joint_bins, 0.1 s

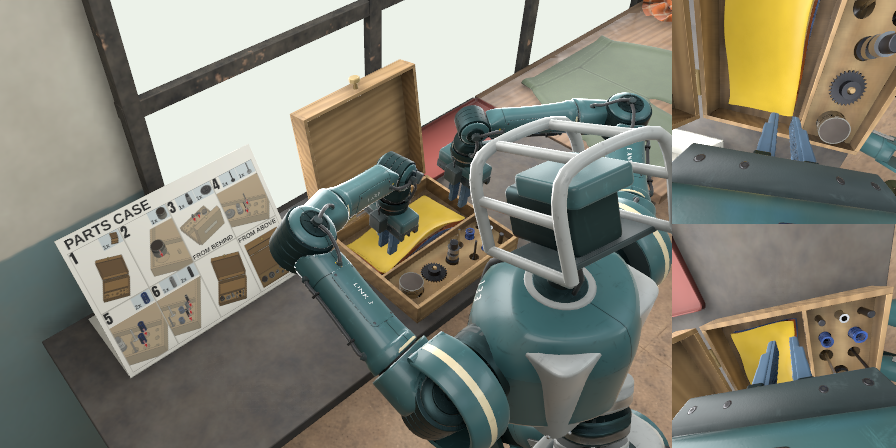R joints 107 59 -102 113 -85 87 -36, 432 -260 886, 8 -1 -100, -100 1 -8, 17. L joints 115 4 -110 90 -69 73 -13, 434 -45 888, 9 0 -100, -100 3 -9, 17. Torso joints 269. Base. Camera -277 649 1907, 57 -45 -69, -65 -75 -5

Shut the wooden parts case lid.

131 126 131 124 134 134 126 39 129 128 131 124 133 134 124 39 128 128 128 128
